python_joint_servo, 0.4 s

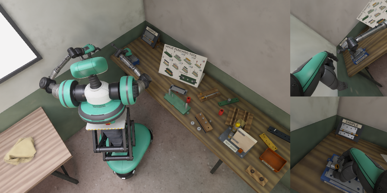R joints 57 16 -44 89 3 -89 93, 662 -96 62, 30 24 -92, 67 -74 3, 18, tips 15 24 125, 15 70 125, 6 43 74, -10 40 66, -22 39 59. L joints 69 57 -35 131 69 -69 12, 489 102 275, 36 -12 -93, -60 73 -33, 54, tips 15 1 124, 15 -93 125, 6 -44 74, -10 -40 66, -22 -39 59. Torso joints 179. Base. Camera -674 -442 1402, 54 10 -84, 1 -99 -11
right.servo_j([0.988, 0.287, -0.772, 1.547, 0.054, -1.558, 1.620])
right.gripper.move(0.018)
right.move_thumb(0.015, 0.024, 0.125)
right.move_index(0.015, 0.070, 0.125)
right.move_middle(0.006, 0.043, 0.074)
right.move_ring(-0.010, 0.040, 0.066)
right.move_little(-0.022, 0.039, 0.059)
left.servo_j([1.198, 0.996, -0.610, 2.290, 1.205, -1.197, 0.210])
left.gripper.move(0.054)
left.move_thumb(0.015, 0.001, 0.124)
left.move_index(0.015, -0.093, 0.125)
left.move_middle(0.006, -0.044, 0.074)
left.move_ring(-0.010, -0.040, 0.066)
left.move_little(-0.022, -0.039, 0.059)
torso.move(0.179)
base.move(0.000, 0.000, 0.000)

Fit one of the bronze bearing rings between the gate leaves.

right.servo_j([1.151, 0.165, -0.849, 1.306, 0.073, -1.724, 1.441])
right.gripper.move(0.017)
right.move_index(0.015, 0.069, 0.125)
right.move_middle(0.006, 0.044, 0.074)
right.move_little(-0.021, 0.040, 0.059)
left.servo_j([1.197, 0.996, -0.610, 2.289, 1.206, -1.196, 0.209])
left.move_thumb(0.015, 0.000, 0.124)
left.move_little(-0.021, -0.039, 0.059)
